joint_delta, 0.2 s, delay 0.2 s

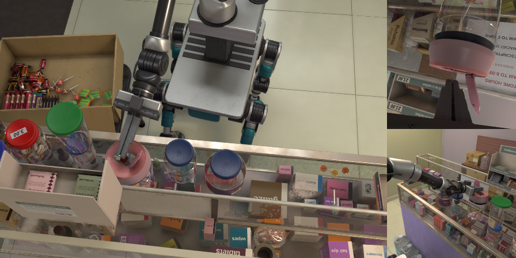R joints 23 24 17 100 -1 -17 -11, 762 -96 250, 96 -7 -28, 6 100 -7, 2. Torso joints 221. Camera 1173 258 1411, -41 -14 -90, -26 97 -3

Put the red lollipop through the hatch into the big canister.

R501504500504498493500498
